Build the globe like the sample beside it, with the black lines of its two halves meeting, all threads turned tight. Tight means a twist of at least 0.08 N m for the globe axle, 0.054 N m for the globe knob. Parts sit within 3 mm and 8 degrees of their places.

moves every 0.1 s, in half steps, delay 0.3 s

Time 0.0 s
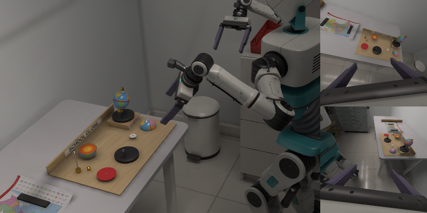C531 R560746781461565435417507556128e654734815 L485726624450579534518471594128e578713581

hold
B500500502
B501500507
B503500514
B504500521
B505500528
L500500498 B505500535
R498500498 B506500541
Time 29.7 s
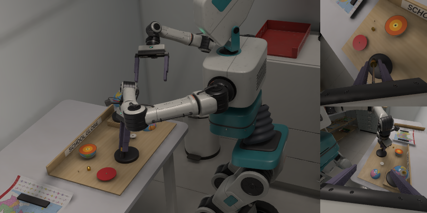C531 R466760742490565425402507519128e538748810 L433800665482592464448522583034e457729615

hold
hold
L500500500498508496500
L500500500492546481500
L500500500483586466500
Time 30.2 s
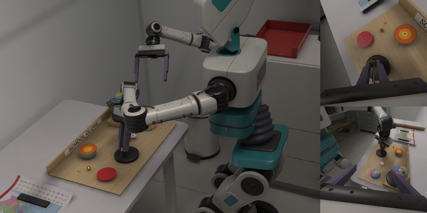C531 R466760742490565425402507519128e538748810 L433800665482592465433515573023e457730615

L500500500480604460500
L500500500480606458500
Re500500500 L500500500478608458500e500482504
L500500500478608458500
L500500500480608458500
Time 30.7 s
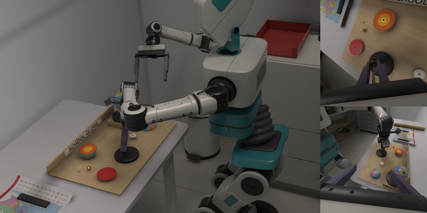C531 R466760742490565425402507519128e538748810 L433800665482592465496535593023e457729615

L500500500480608458500
L500500500480608460500
L500500500480606458500
L500500500478606458500
L500500500480608458500e499486506
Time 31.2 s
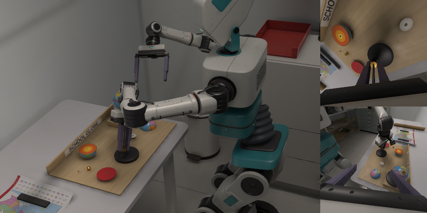C531 R466760742490565425402507519128e538748810 L433800665482592465587531538023e457725616

L500500500480608458500
L500500500480608458500
L500500500480608458500
L500500500480608458500
L500500500478608458500
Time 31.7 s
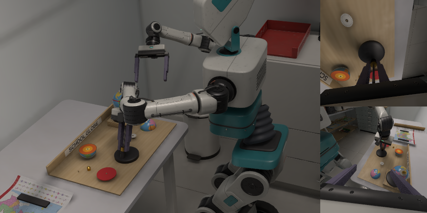C531 R466760742490565425402507519128e538748810 L433800665482592465572488432023e457722616

L500500500480608458500e499488508
L500500500480608458500
L500500500480608460500
L500500500480608458500
L500500500480600460511
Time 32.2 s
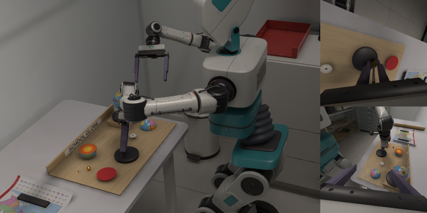C531 R466760742490565425402507519128e538748810 L433801665483592465471461413023e457720617

L500500500488564475500
L500500500495526489500
hold
hold
hold
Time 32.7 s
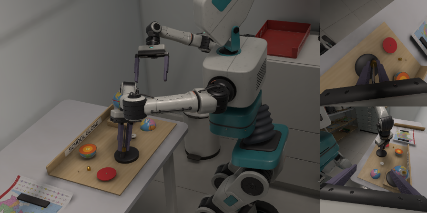C531 R466760742490565425402507519128e538748810 L433801665482592465414468460023e457719617

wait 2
L500500500510454519500
L500500500519410536500e500502500
L500500500520394540500
L500498502520392542500
L500500500520392542500
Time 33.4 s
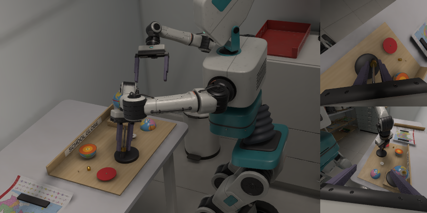C531 R466760742490565425402507519128e538748810 L433801665482592465422465448034e457719617

L500500500520392542500
L500500500520392542500
L500500500522394542500e500504500
L500500500522394542500
L500500500520392542500
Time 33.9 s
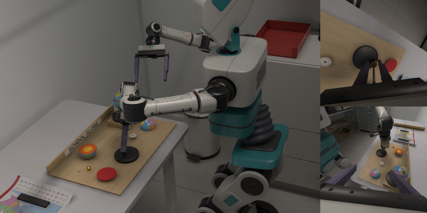C531 R466760742490565425402507519128e538748810 L433800665482592464519467407034e457721617

L500500500520392542500
L498500500522392542500
L500500498522392542500e500506498
L500500500520392542500
L500500502520394542500
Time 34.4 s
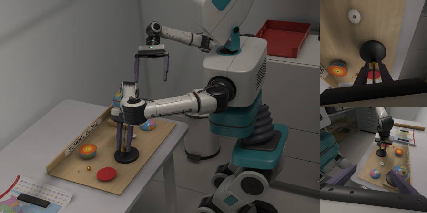C531 R466760742490565425402507519128e538748810 L433800665482592464595507470034e457723616

L500502500520394542500
L500500498522392542500
L500500500522392542500e500508496
L500500500520392542500
L500498500520392542500
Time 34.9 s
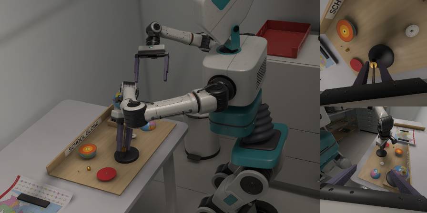C531 R466760742490565425402507519128e539747810 L433800665482592464564539567034e457726616

L500498500520394542500
L500500500518400538466e500506500
L500502500512438523500
L500500500503478508500
hold
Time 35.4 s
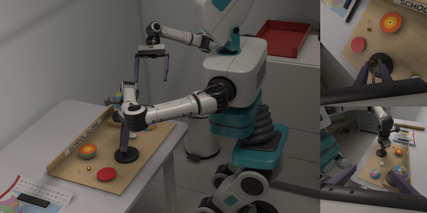C531 R466760742490565425402507519128e538748810 L433800665482592464460526588034e457729615

hold
hold
L500500500498508498500
L500500500492546483500
L500500500483586466500
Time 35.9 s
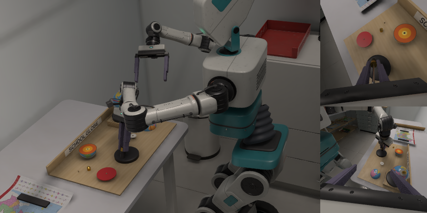C531 R466760742490565425402507519128e538748810 L433800665483592464435517574023e457730615

L500500500480604460500
L500500500480608458500
L500500500480608458500
Re500500500 L500500500480608458500e500484502
L500500500480608458500
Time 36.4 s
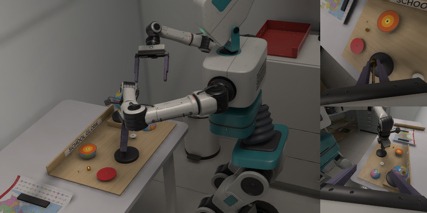C531 R466760742490565425402507519128e538748810 L433800665482592464487534593023e457728615

L500500500480608458500
L500500500478606458500
L500500500478606458500
L500500500480608458500
L500500500480608458500
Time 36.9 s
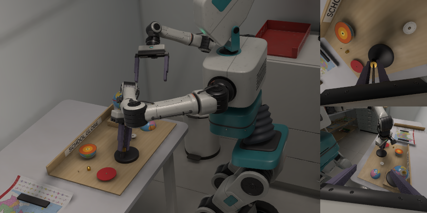C531 R466760742490565425402507519128e538748810 L433800665482592465583534545023e457725616

L500500500478608458500e499484506
L498500500478608458500
L498500500478608458500
L498500500480606458500
L498500500480606458500
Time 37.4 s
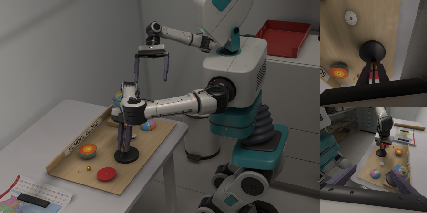C531 R466760742490565425402507519128e538748810 L433801665482592465578491438023e457722616

L498500500478608458500
L498500500478608460500
L498500500480608460500
L498500500480608458500e499488506
L498500502480602462511
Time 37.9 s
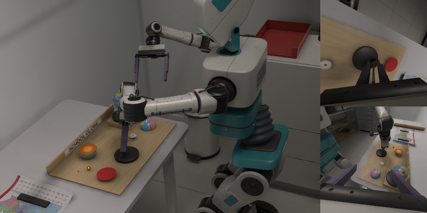C531 R466760742490565425402507519128e538748810 L434801665483592465490463408023e457720617

L498500502488566477500
L498500502495526489500
hold
hold
hold
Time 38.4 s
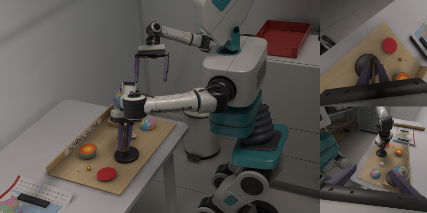C531 R466760742490565425402507519128e538747810 L433801665482592464414468461023e457718617

hold
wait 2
L502500500510456519500
L502500500519410536500
L500500498520394540500
L498500498520392542500
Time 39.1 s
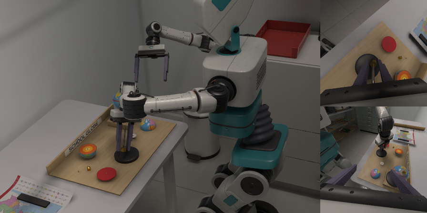C531 R466760742490565425402507519128e538747810 L433801665483592464412469463034e457718618

L500500500520392542500e500502500
L500500500520392542500
L500500502522392542500
L500500500522392542500
L500500500520392542500
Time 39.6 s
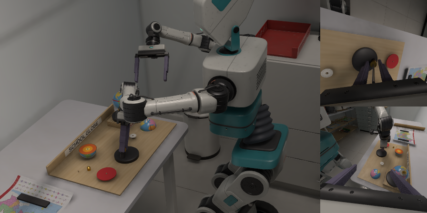C531 R466760742490565425402507519128e538748810 L433801665482592464494463407034e457720617

L500500500520392542500
L500500500522394542500e500506500
L500500500522394542500
L500500500522392542500
L500500500520392542500
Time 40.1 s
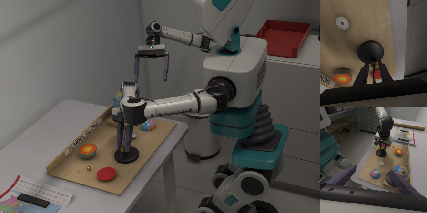C531 R466760742490565425402507519128e538748810 L433801665482592464586497449034e457723617

L500500500520392540500e500506500
L500500500522392542500
L500500500520392542500
L500500500520394542500
L500500500520394542500
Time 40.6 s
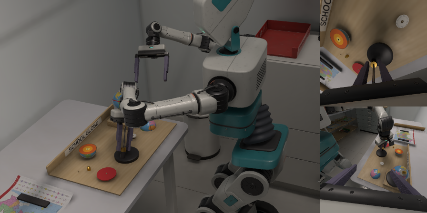C531 R466760742490565425402507519128e538748810 L433801665483592464580534549034e457725616

L500500500520392542500
L500502498520392542500e500506500
L500500500520400540466
L500500500512438525500
L500500500503478508500
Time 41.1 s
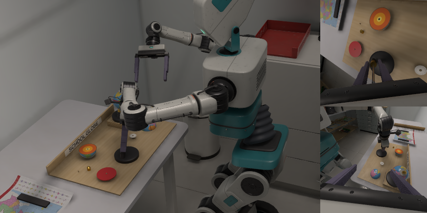C531 R466760742490565425402507519128e538748810 L433801665483592464473530591034e457729615

hold
hold
hold
L500500500498508496500
L500500500492546481500
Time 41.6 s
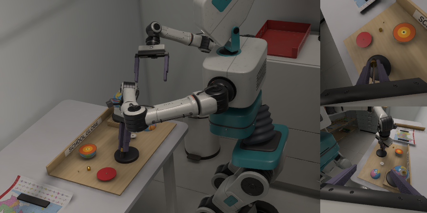C531 R466760742490565425402507519128e538748810 L433801665482592464437517575023e457730615

L500500500483586466500
L500500500480604460500
L500500500480608458500
L500500500480608458500
Re500498500 L500500500480608458500e500484502
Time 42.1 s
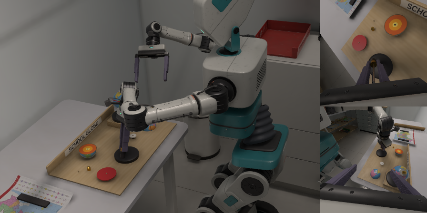C531 R466760742490565425402507519128e538748810 L433801665482592464479532592023e457728615

L500500500480608458500
L500500500480608458500
L500500500478606458500
L500500500478606458500
L500500500480608458500
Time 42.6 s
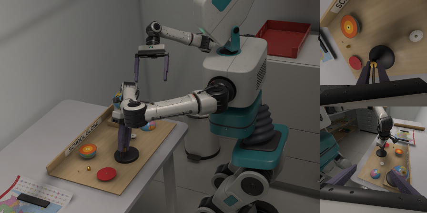C531 R466760742490565425402507519128e538748810 L433801665482592465571537560023e457725616

L500500500480608458500
L500500500478608458500e499484506
L500500500478608458500
L500500500478608458500
L500500500478608458500
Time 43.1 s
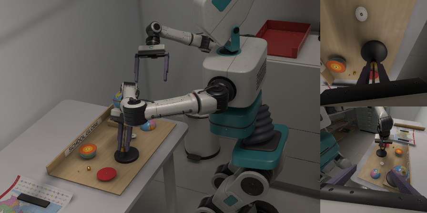C531 R466760742490565425402507519128e538748810 L433801665482592465588499453023e457722616

L500500500478606458500
L500500500478606458500
L500500500478608458500
L500500500478608458500
L500500500478608458500e499488508
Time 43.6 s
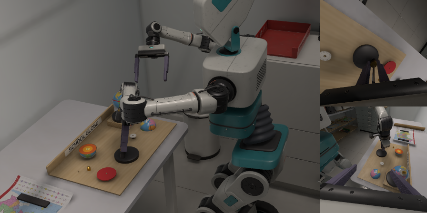C531 R466760742490565425402507519128e538748810 L433801665482592465510466406023e457721616

L500500500480600462500
L500500500488564475500
hold
hold
L500500500500502500500
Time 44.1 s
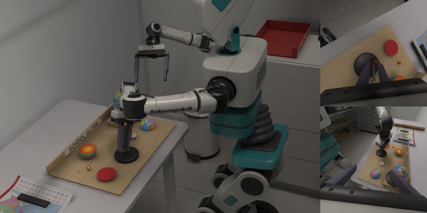C531 R466760742490565425402507519128e538748810 L433801665482592464415467459024e457718617

hold
L500500500500500500511
hold
hold
hold
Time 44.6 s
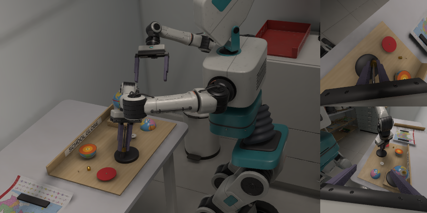C531 R466760742490565425402507519128e538748810 L433801665482592465412469463023e457718617

hold
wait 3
L500496502500496502500
L502490504502490504500
L505474511505476511500
L508458517508458517500
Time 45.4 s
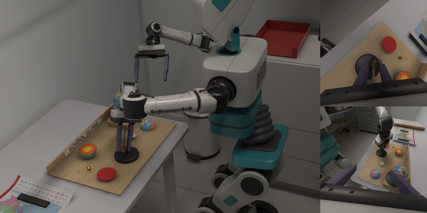C531 R466760742490565425402507519128e538748810 L433801665482592465412469463034e457718617

L512438523512436523500
L515424530515420530500
L515414534519412534500e506452521
L513412535523408534500e512434519
L501416534529412531500e516442504
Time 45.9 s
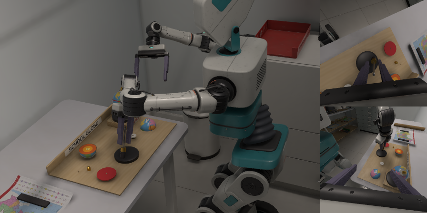C531 R466760742490565425402507519128e538748810 L435789669482592464441461430034e457713620

L483430529536418528500e516462483
L457458512540422524500
L436488500544422520540
L425518491547420517540
L423536485549418511540
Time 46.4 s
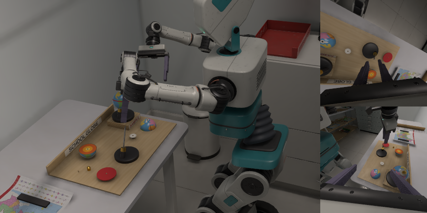C531 R466760742490565425402507519128e538748810 L436769677481594473516476404034e460701621

L428546481550416505540
L431552481550414501540
L433556482551414497534e515544449
L435556484551416491500e516540455
L441558484550420485500e513542465
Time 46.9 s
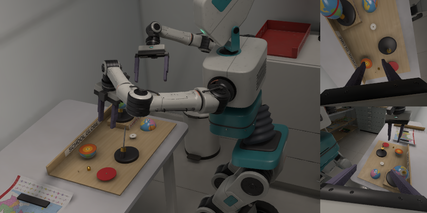C531 R466760742490565425402507519128e538748810 L416773675480598501581518444072e463710606

L447556487548426481500e508538477
L458546494538440482500
L470536497527456487500
L484524500517474492500
L494512501508488497500
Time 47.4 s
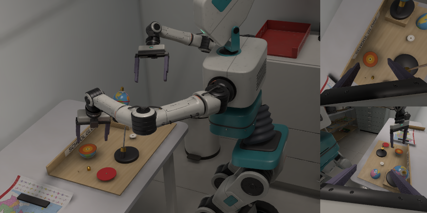C531 R466760742490565425402507519128e538748810 L399789670478593531595513527106e466721596

L500502504504496498500
L500500502
hold
hold
L500502502
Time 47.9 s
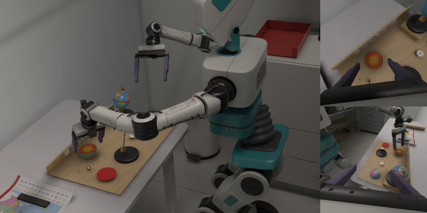C531 R466760742490565425402507519128e538748810 L395795670478589539586500550106e466725595

L500506504
L497516506
L495524510
L493530513
L490534517
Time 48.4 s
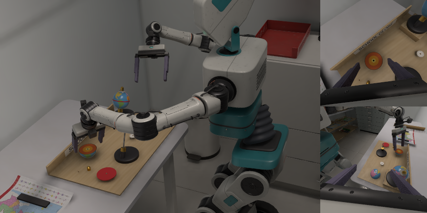C531 R466760742490565425402507519128e538748810 L395796671478589539587500550106e466725596

L492532515
L495524512
L495516506500500502500
L498508504
L500504502
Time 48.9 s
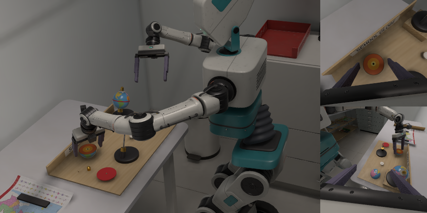C531 R466760742490565425402507519128e538748810 L393804675478589539587500550106e463729600

hold
L500500500500500500467
hold
hold
hold
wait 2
